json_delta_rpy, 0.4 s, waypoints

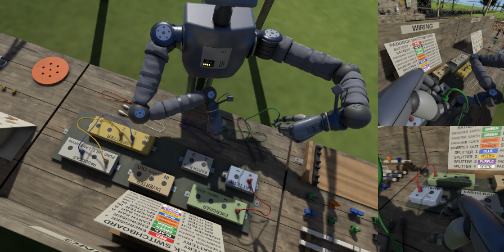R 399 82 107, 21 65 -73, 95 -31 -1, 16, tips 15 25 125, 15 69 126, 6 43 74, -10 40 66, -22 39 59. L 463 185 398, -52 -43 -74, -64 77 0, 3, tips 15 -34 125, 16 -59 127, 7 -45 63, -10 -42 56, -22 -42 51. Base. Camera 812 -189 1081, -43 8 -90, 1 100 9

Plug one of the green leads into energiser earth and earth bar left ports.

{"right": {"position": {"x": -19.5, "y": 111.3, "z": -65.5}, "rotation": {"roll": 7.8, "pitch": -1.8, "yaw": 13.2}, "thumb": {"thumb_x": 0.2, "thumb_y": 0.1, "thumb_z": 0.0}, "index": {"index_x": -0.4, "index_y": 0.3, "index_z": -0.5}, "middle": {"middle_x": 0.0, "middle_y": 0.1, "middle_z": 0.2}, "ring": {"ring_x": 0.0, "ring_y": -0.1, "ring_z": 0.0}, "little": {"little_x": 0.9, "little_y": 0.1, "little_z": -0.3}}, "left": {"position": {"x": 0.0, "y": 0.4, "z": 0.1}, "grip": 0.00, "thumb": {"thumb_x": 1.5, "thumb_y": -11.7, "thumb_z": -3.2}, "index": {"index_x": 1.7, "index_y": 11.8, "index_z": -3.6}, "middle": {"middle_x": 0.0, "middle_y": 0.0, "middle_z": -0.1}, "ring": {"ring_x": -0.5, "ring_y": 0.5, "ring_z": 0.5}, "little": {"little_x": 0.4, "little_y": 0.0, "little_z": 0.0}}, "base": {"forward": -0.1, "left": 0.0, "turn_left": 0.0}}
